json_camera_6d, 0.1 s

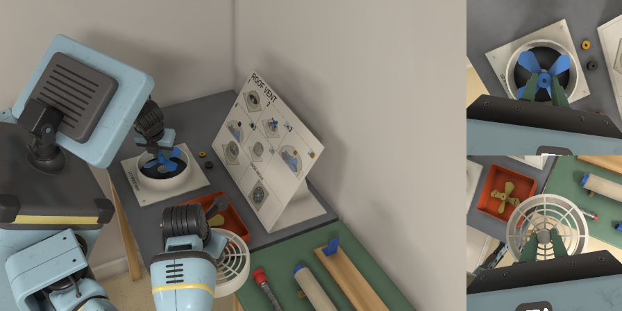R -49 218 1182, 22 43 88, 87 32 -37, 27. L -219 -3 1597, 7 50 86, 98 12 -15, 26. Base. Camera 1118, -1 -76 -65
{"right": {"position": [-0.049, 0.218, 1.182], "rotation": [0.443, -0.843, 0.306, 0.870, 0.323, -0.373], "gripper": 0.027}, "left": {"position": [-0.219, -0.003, 1.597], "rotation": [0.182, -0.857, 0.482, 0.981, 0.124, -0.150], "gripper": 0.026}, "base": [0.000, 0.000, 0.000]}

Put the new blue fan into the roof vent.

{"right": {"position": [-0.050, 0.217, 1.182], "rotation": [0.443, -0.843, 0.305, 0.870, 0.323, -0.373], "gripper": 0.016}, "left": {"position": [-0.220, 0.002, 1.602], "rotation": [0.182, -0.858, 0.481, 0.981, 0.125, -0.148], "gripper": 0.015}, "base": [0.000, 0.000, 0.000]}
